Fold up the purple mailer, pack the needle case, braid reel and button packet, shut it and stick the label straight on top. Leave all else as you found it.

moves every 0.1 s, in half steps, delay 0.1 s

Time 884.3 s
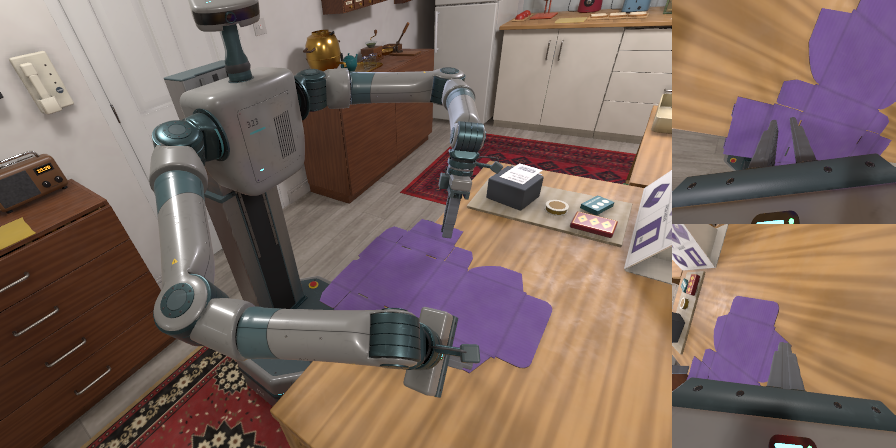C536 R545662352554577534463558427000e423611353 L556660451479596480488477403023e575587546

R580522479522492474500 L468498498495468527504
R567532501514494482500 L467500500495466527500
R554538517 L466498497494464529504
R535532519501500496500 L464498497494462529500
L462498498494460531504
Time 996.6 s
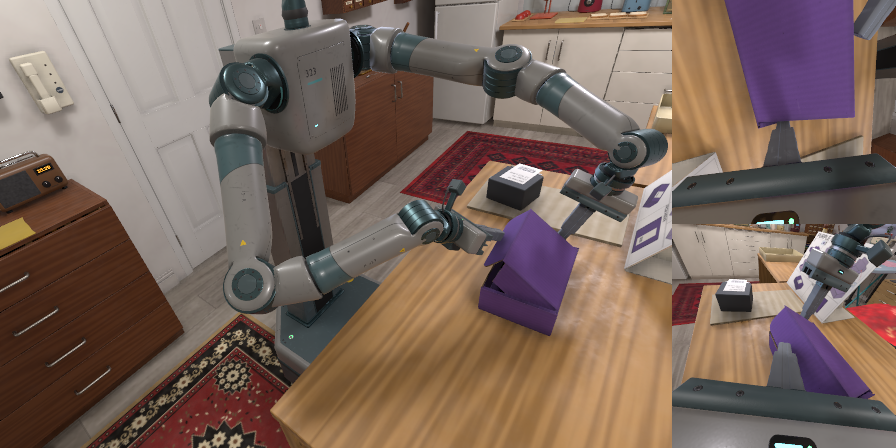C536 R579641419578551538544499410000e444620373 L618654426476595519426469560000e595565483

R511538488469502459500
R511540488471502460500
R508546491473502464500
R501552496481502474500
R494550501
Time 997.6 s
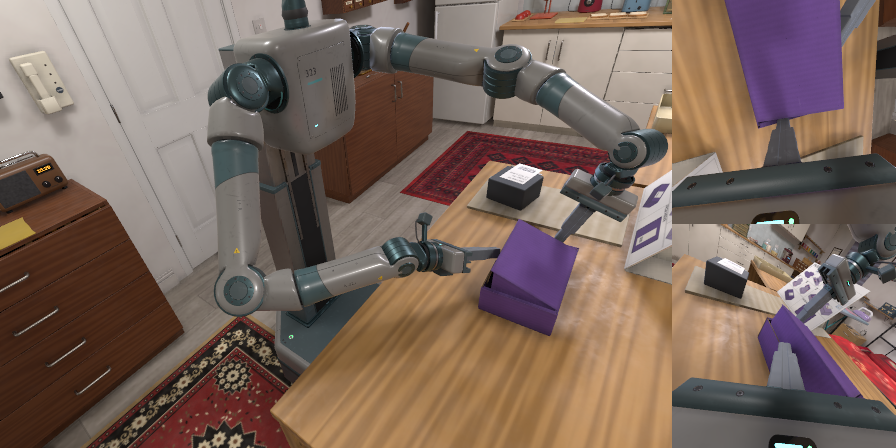C536 R579653419591531527538465414000e433630383 L618654426476595519426469560000e595565483

R476450506515506529500
R486436497521508539500
R492430490522508543500
R501434484524508545500
R513440474524508545500
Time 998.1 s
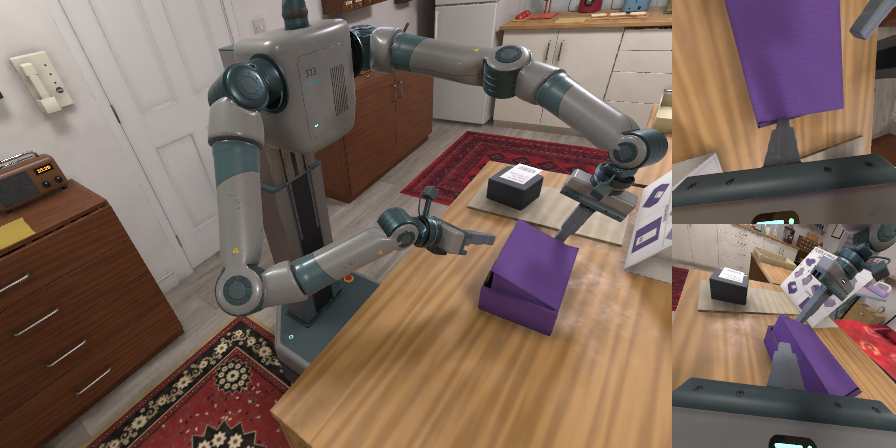C536 R575642420584547528540482410000e435629382 L618654426476595519426469560000e595565483

R536454460522508543500
R557470448520506541500
R566494444516504532500
R563514447510502520500
R544520464506502511500
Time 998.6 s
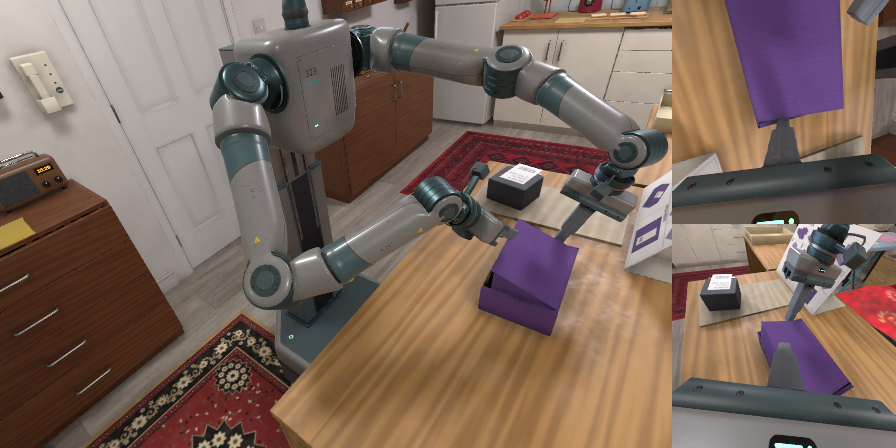C536 R585635411570564532537506407000e454619374 L618654426476595519426469560000e595565483

R523516478
hold
hold
hold
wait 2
R491520506
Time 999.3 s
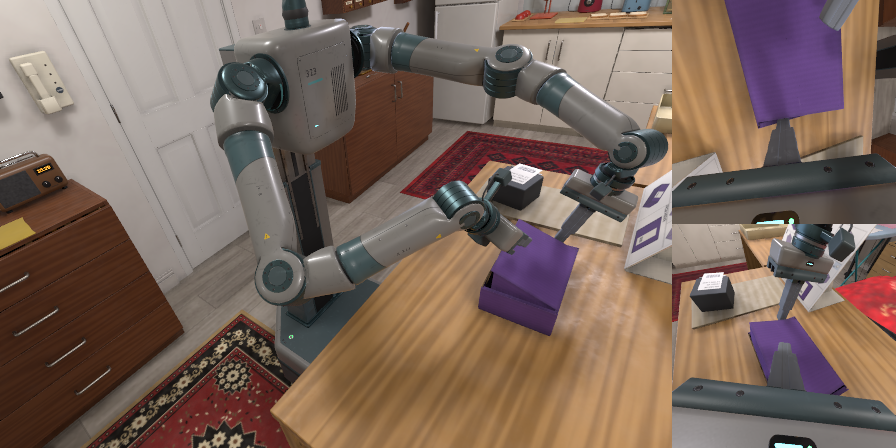C536 R589637408568566533536509407000e460617374 L618654426476595519426469560000e595565483

R481540513
R476558516
R476564516
R482562511
R486560507
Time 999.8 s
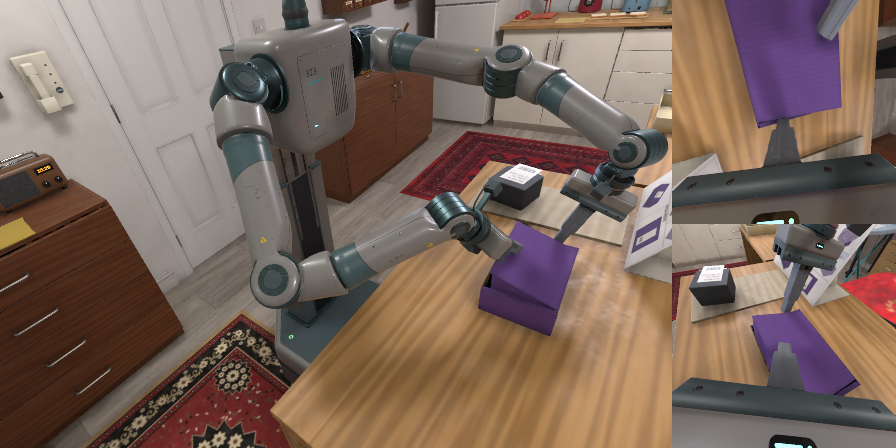C536 R586645410568565533536509407000e456621376 L618654426476595519426469560000e595565483

R489554504
R493546503 L495512503
L497492505
R498514502 L498468508
R498484500 L500444508
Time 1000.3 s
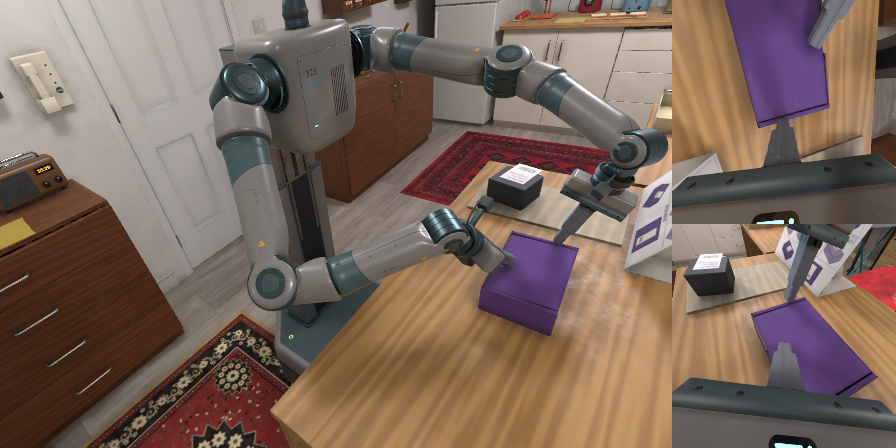C536 R585653411568565533536509407000e453624378 L618654426476595519426469560000e595565483

R496458499 L500428508
R496434499 L499442506
R496428499
R496448499 L496488501
R498470498
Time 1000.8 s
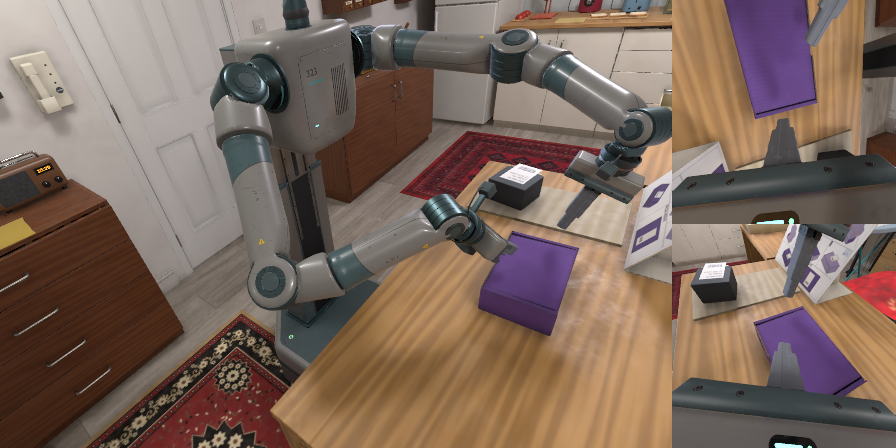C536 R584645412568566532536509407000e454622376 L619644427476595519426469560000e599557487

hold
hold
hold
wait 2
R496502499
B500505500
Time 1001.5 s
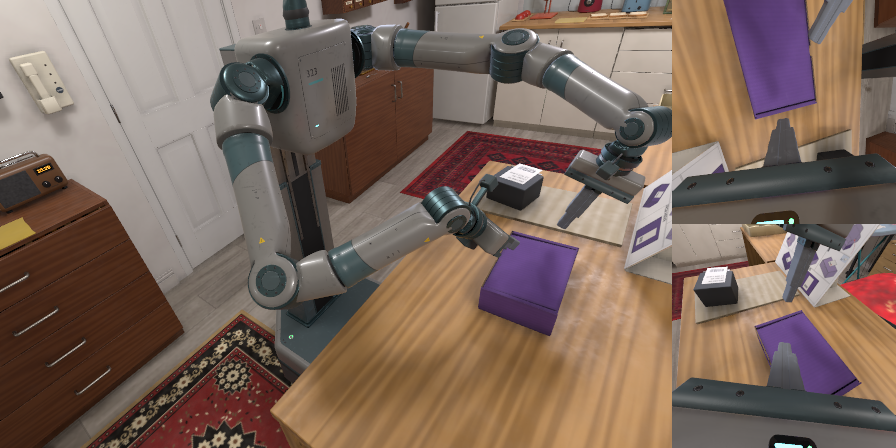C536 R585641411568566532536509407000e455620375 L619643427476595520426469560000e599557487

B499514500
B498525500
B497535500
B497544500
B496552500
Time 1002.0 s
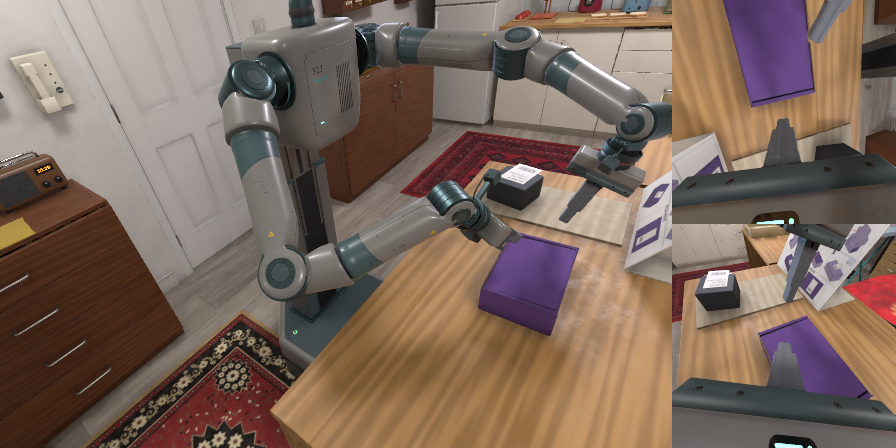C536 R589641419568565533536509407000e461620383 L624643435476595520426469560000e604557495

B495558500
B495562499
B495567500
B495571501
R502498509498500500500 B494572501
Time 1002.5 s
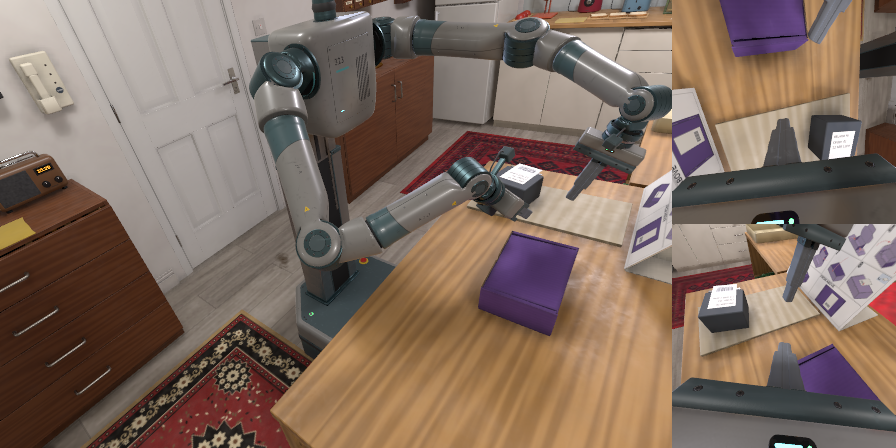C536 R606642443568565533536509407000e480620409 L641644459476595520426469560000e622557522

B495571500
B495568500
B495564500
B495558500
B496551500
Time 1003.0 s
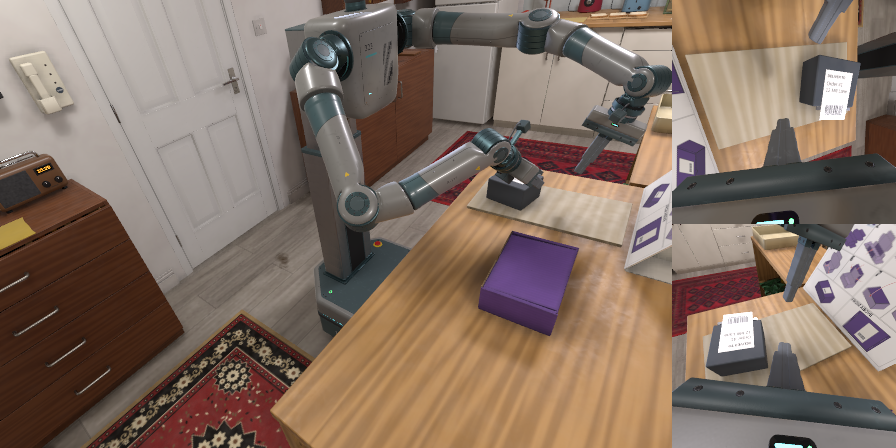C536 R627642474568565532536508407000e500620439 L662644490476595519426469560000e643557552

B497543500
B497535500
B498525500
B499514500
hold
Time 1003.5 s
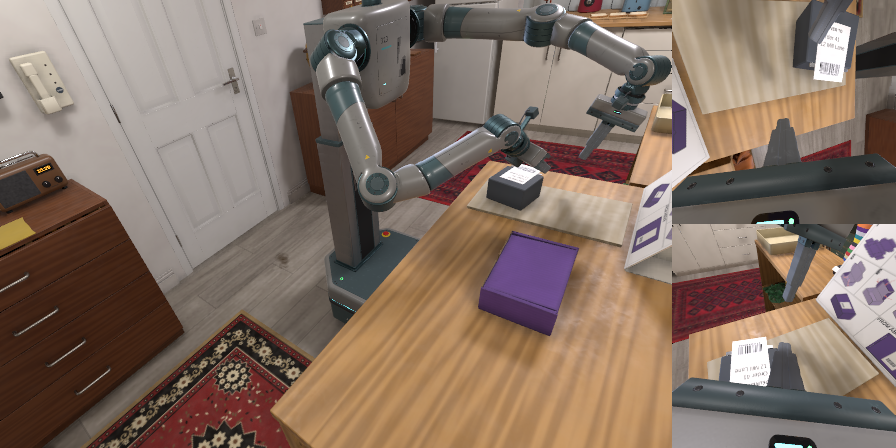C536 R639642491568566532536508407000e512620456 L674644507476595519426469560000e655557569

hold
hold
hold
hold
R492496468492492511500 L492494509490512500510
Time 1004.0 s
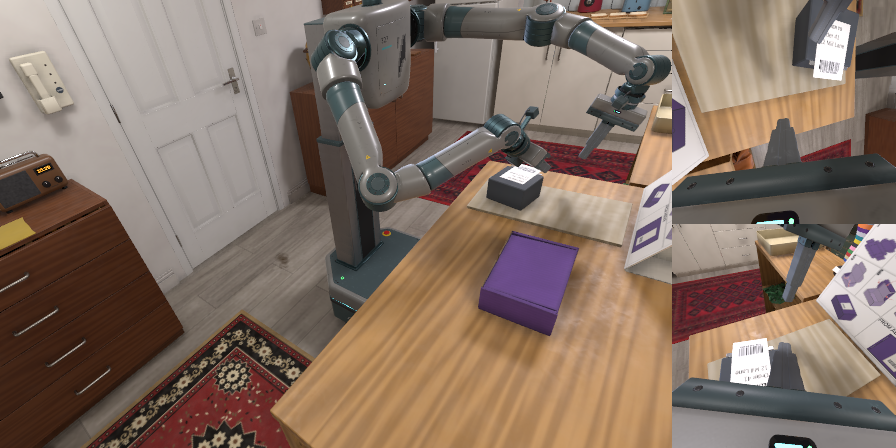C536 R640642492568565532536509407000e513620457 L674644508476595520426469560000e656557570

R481496429484482521500 L482488509482524500500
R474492395476476530500 L474484509473534501500
R470492386473472535500 L474482509471538500504
R468490386472472537500 L471482511469540500500
R470490384472472537500 L472480509469540502505
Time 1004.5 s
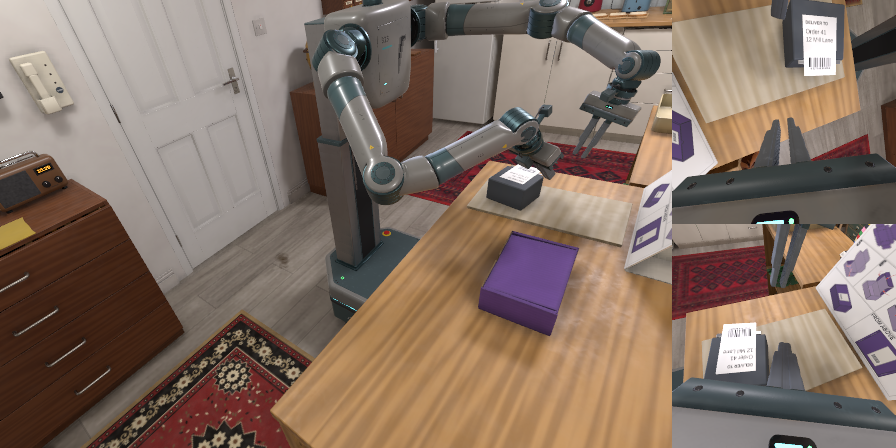C536 R638642481558575532543505410000e517610450 L672642509478597514434475571014e662553580

R470490386472472537500e544440482 L471480511469540502500e530486565
R470490384471472535500e565418482 L474480509469540502505
R470490384470472537500 L471482511469540502500
R468490382470472537500 L471482511469540502504
R468490384470472537500 L471484511469540502500
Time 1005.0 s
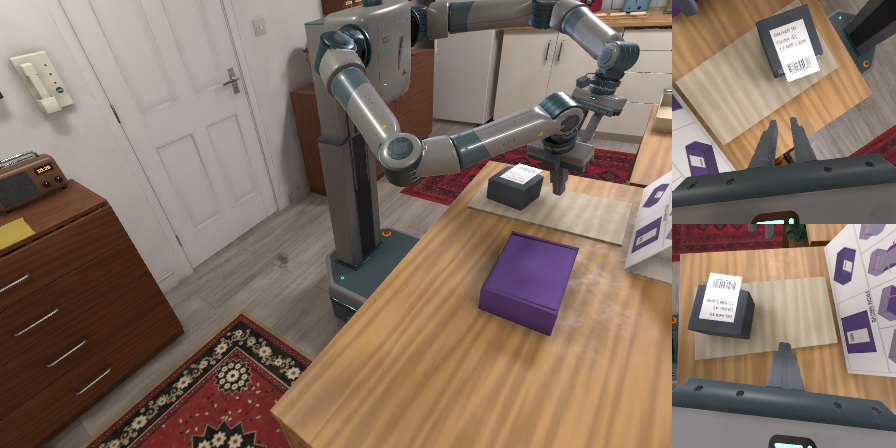C536 R631640456529593524561501421000e528593445 L666639510480598497460494591024e668550594

R468492384471474535500 L473486511469540500505
R470490384471474535500 L474486509469538500500
R471492390473474535500 L474486509469538500504
R477492420478480526500 L472488509469540502500
L472488509469540502500
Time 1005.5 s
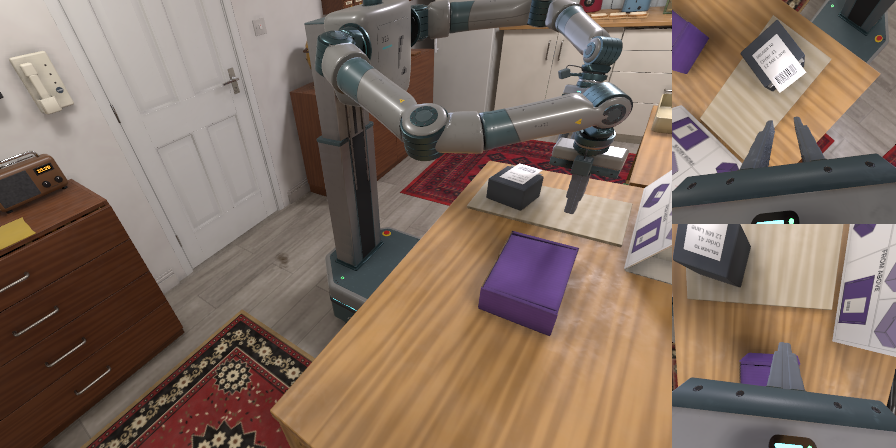C536 R626639434505599510574503432000e541579446 L662636512478596484483512598037e672551607

L471488511469540502500
L469490510469540500500e507524546
L467490510469540500500
L465492509469540500500
R498498500 L467494510471538502500
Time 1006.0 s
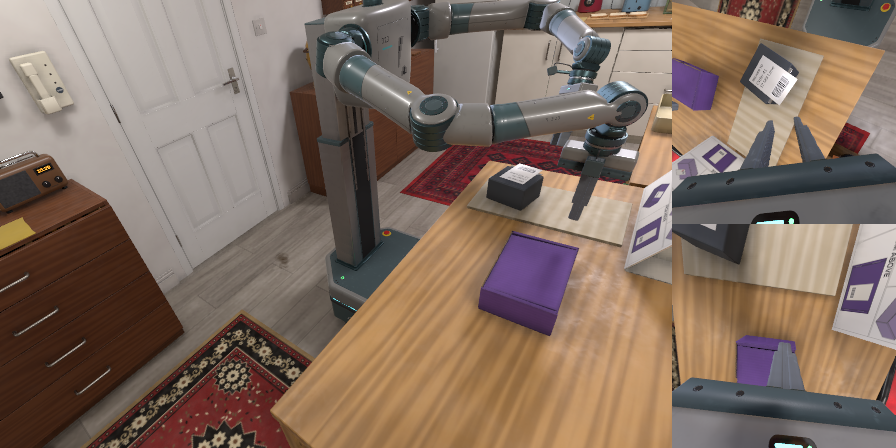C536 R624638427496600503578505437000e545576447 L656634514471591470513535593037e674556617

L467494512469538502500
L467496512469540500500
L467498512469540500500
L468500508469540500500
L470504508469540502500e495542515
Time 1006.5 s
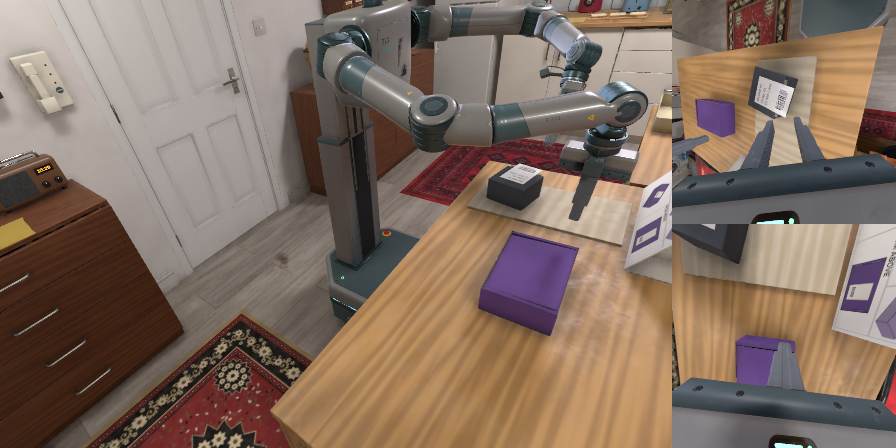C536 R624638426496600503578505437000e545577447 L650634515462584462534551579037e674563626

L472506507469540502500e493544513
L475510505471538500500
L471522504475532501500
L467538504482524500500
L467566500
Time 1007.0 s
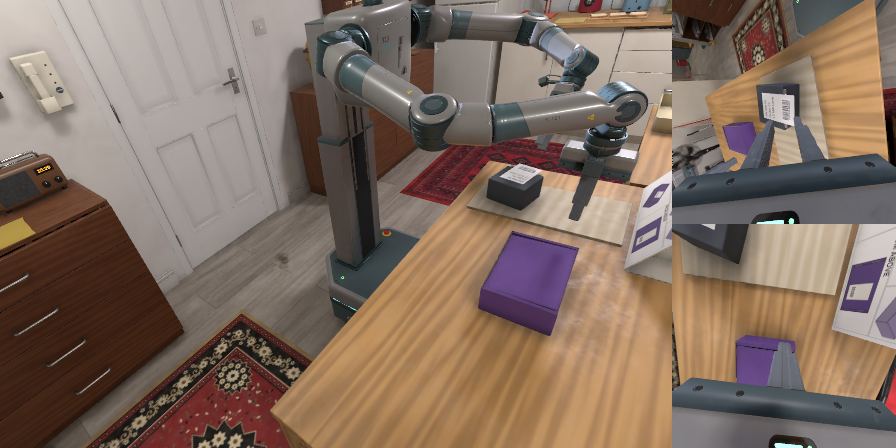C536 R624638426496600503578505437000e545576447 L644636516450575457554566553037e673571629

L471582494e487552481
L481568494498502500500
L489540496
hold
hold
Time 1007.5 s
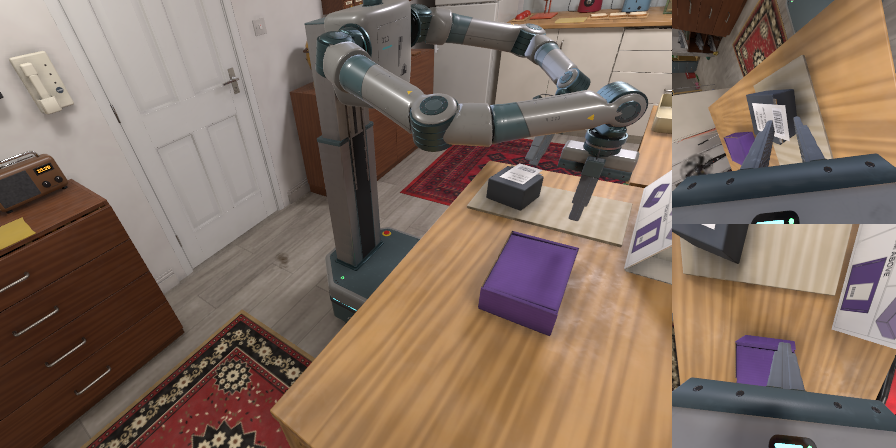C536 R624638426496600503578505437000e545576447 L640648516447573457557568546037e671580628

hold
hold
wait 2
R497494504 L500496502
hold
hold
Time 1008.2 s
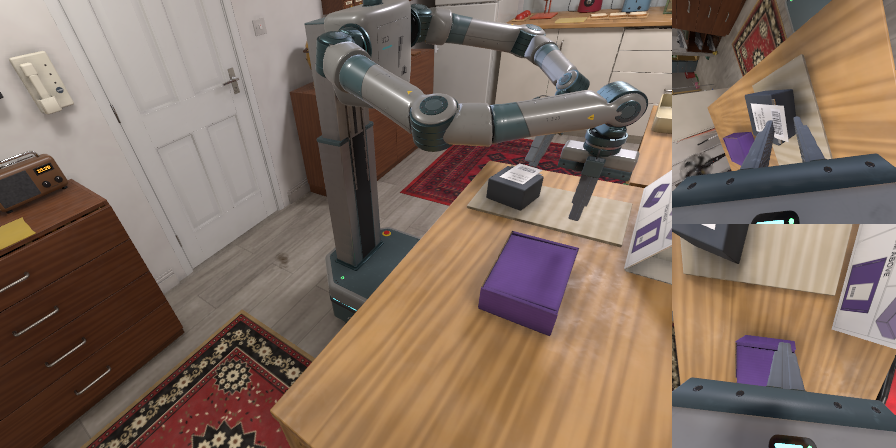C536 R624638426496600503578505437000e545576447 L640649516447573457557568546037e671580628

hold
L498496500
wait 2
L487504491
L477510481500502500500
L467518471
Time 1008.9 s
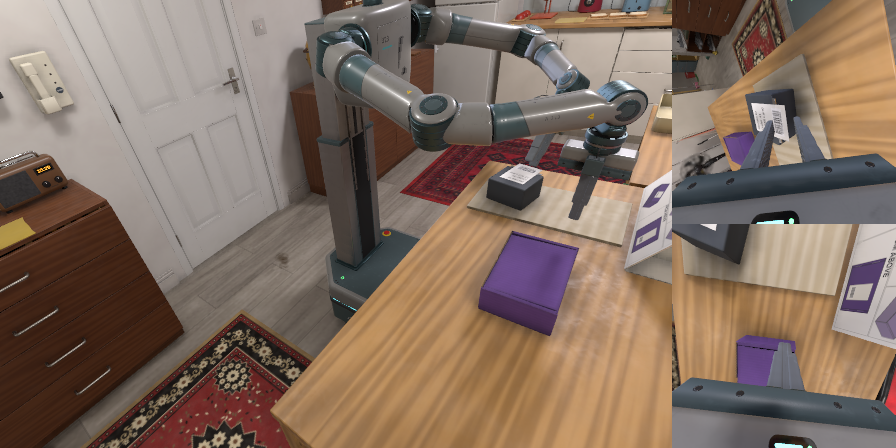C536 R624638427496600503578505437000e545576447 L640648515447573457557568546037e671580628

L465516469
L472504476
L480488486
R498496502 L487474493
L491470496
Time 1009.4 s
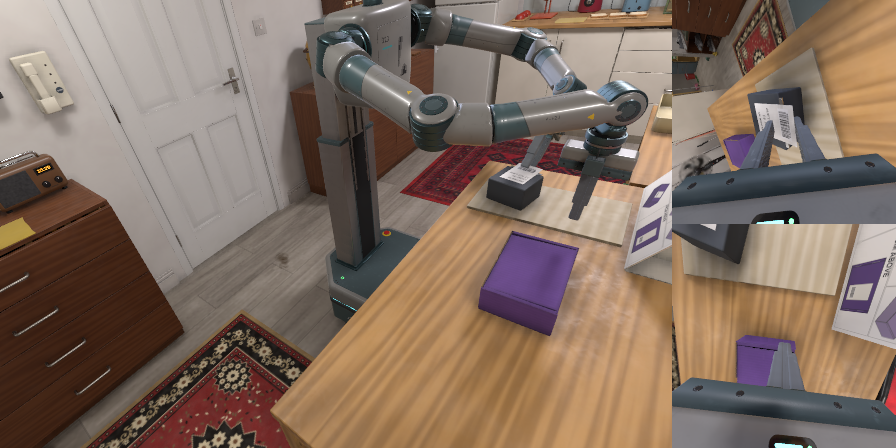C536 R624638427496600503578505437000e545576447 L634650510447573458557568546038e670582622

L494482499e502492492
L501498504500500500481e500498498
L508510510e500502502
L514516513
L512512511
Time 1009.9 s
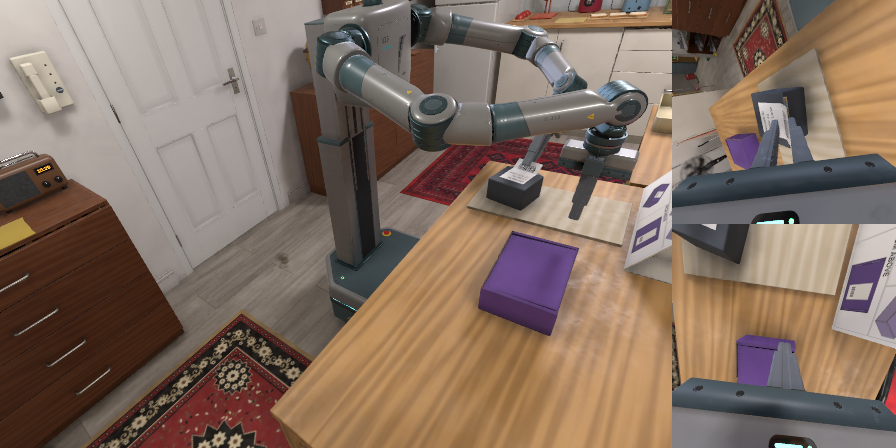C536 R624638426496600503578505437000e545576447 L634649510447573458557568546018e670580622

hold
hold
L498498502498502500482
hold
hold
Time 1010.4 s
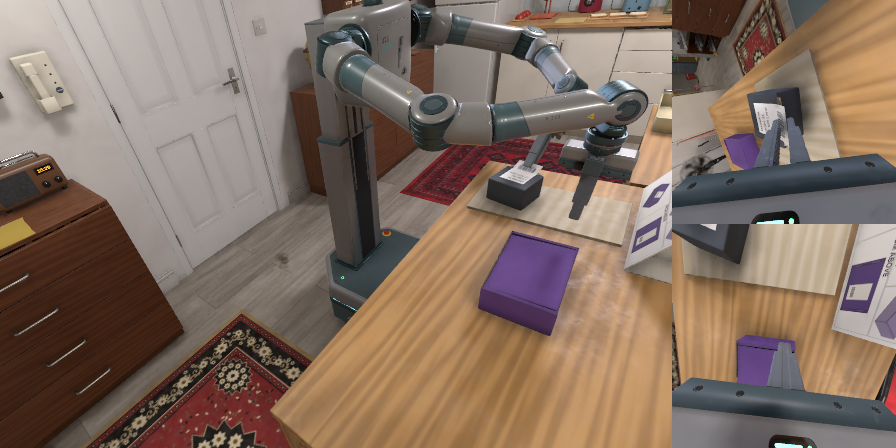C536 R624638426496600503578505437000e545576447 L636649511446573457557569545006e670581623

L503510505502500498500
hold
hold
L505514507
L503504505
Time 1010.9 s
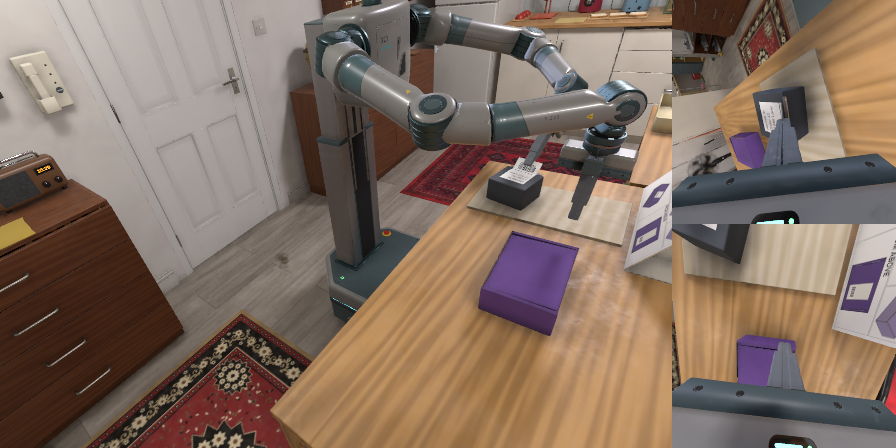C536 R624638426496600503578505437000e545576447 L635648510445571456556571544000e670581624

L503492505
L501480504
L498466502
L492448498
L489438496
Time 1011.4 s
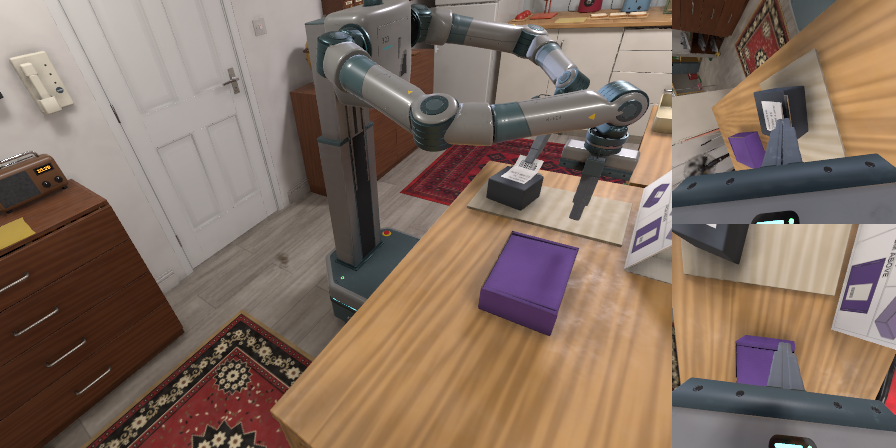C536 R625638426496600503578505437000e545576447 L636645511446573457557569545000e671580624

L487428493e508460489
L487420491e508454489
L485416493
L485418493
L489440496
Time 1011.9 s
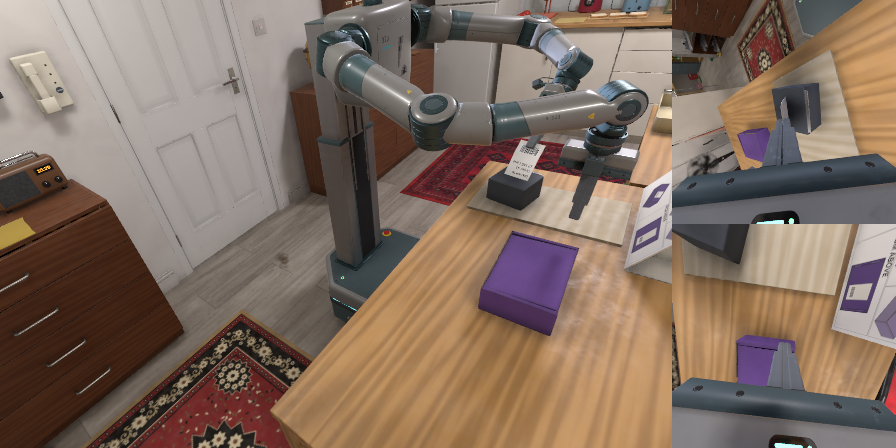C536 R624638426496600503578505437000e545576447 L633630509447573457557568545000e672571623

L492464498
hold
hold
hold
hold
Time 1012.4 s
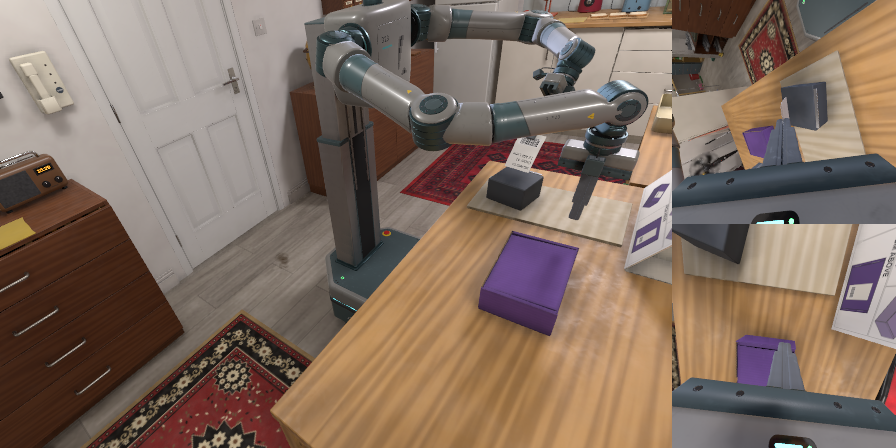C536 R624638426496600503578505437000e545576447 L632624509446573458557568545000e673568622

L500500492505486493500
L500502480513474486500
L500500469516462483500e503444466
L499498465518456483500
L501498464515452487500
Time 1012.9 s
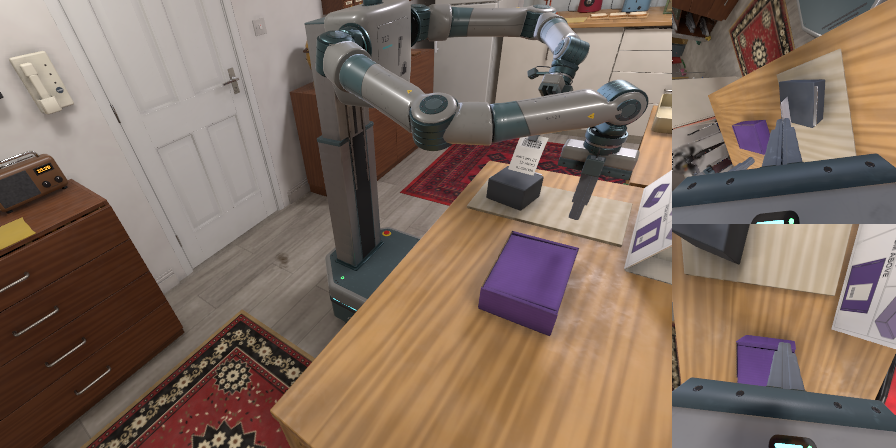C536 R624638427496600503578505437000e545576447 L633625506455578456555563555000e673563620

L501498464514450489500
L502500462510450492500
L502500462507448495500
L502502462505448497500
L502500462502446498500
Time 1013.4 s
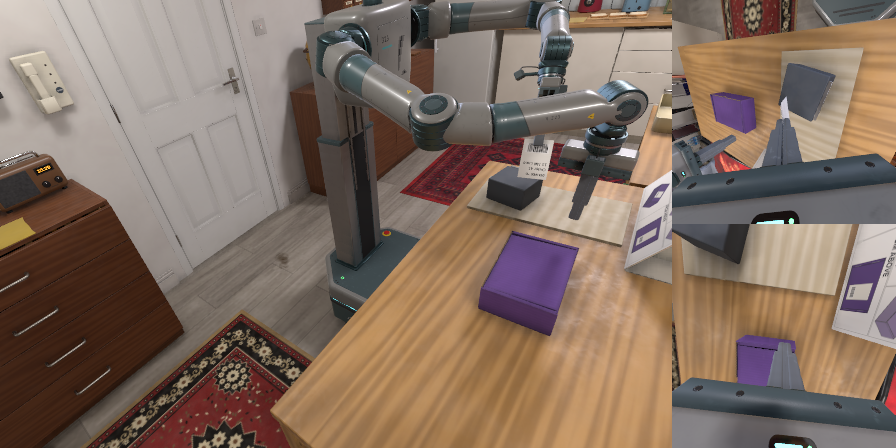C536 R624638426496600503578505437000e545576447 L633625498478585452535553577000e673554611

L502502462500448498500e489492451
L502502462498448500500e489498451
L502504462496448501500
L502504462492448500500
L502504462490448500500
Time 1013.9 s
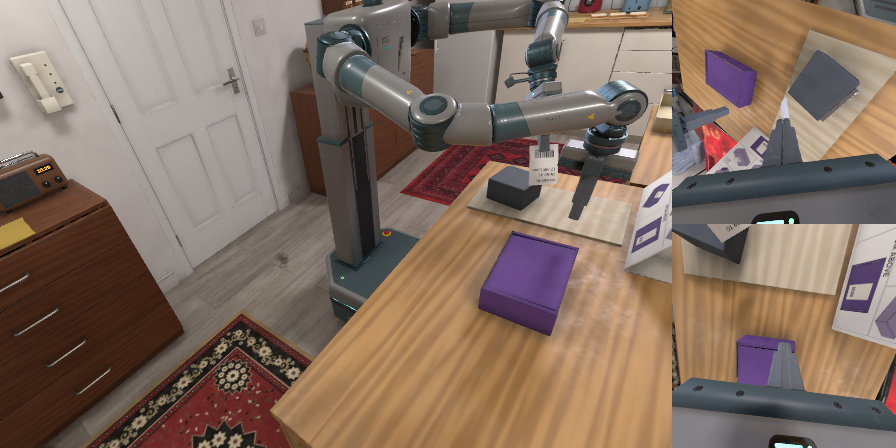C536 R624638426496600503578505437000e545576447 L634626489496585447505553585000e671552602

L502502462488448498500
L502502462486448497500
L502500462484448497500
L501502464481450494500
L501500464479452492500
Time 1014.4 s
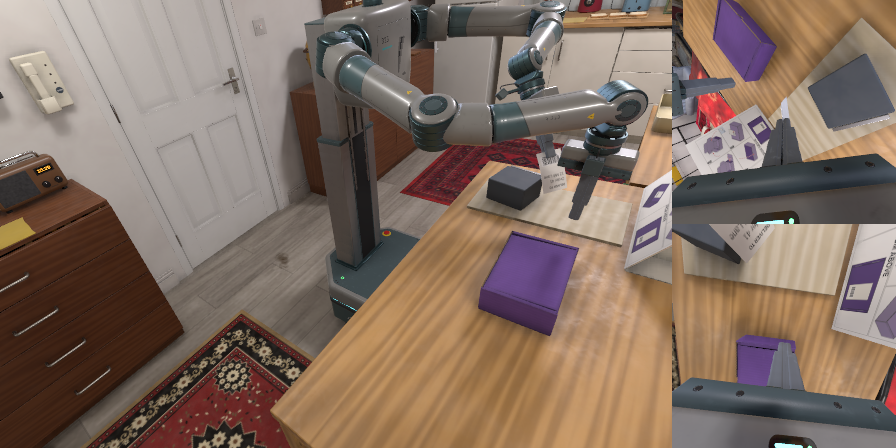C536 R624638426496600503578505437000e545576447 L635627482517580443477560577000e667558593

L501502465478452489500
L501500465478454487500
L503500466476454485500
L502500468477456483500
L502500470475458481500
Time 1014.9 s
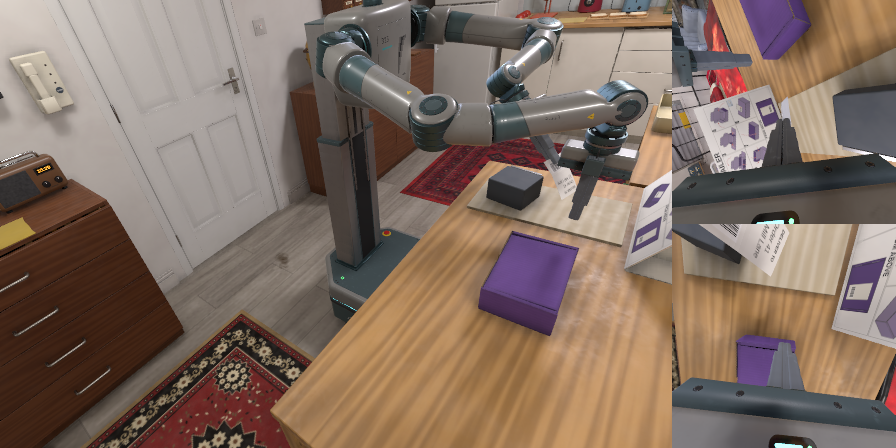C536 R624638426496600503578505437000e545576447 L635628475539571441461571559000e661568581

L502500472474460478500
L501500474473460474500
L501500476475464473500
L499498484482474480500e449528449
hold
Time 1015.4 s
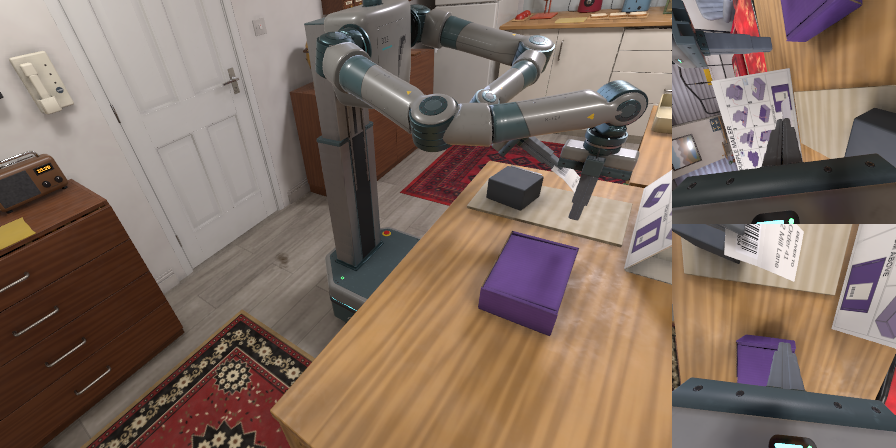C536 R624638426496600503578505437000e545576447 L636629468567551446460586532000e649578567

L500496500495494495500
hold
hold
hold
hold
hold
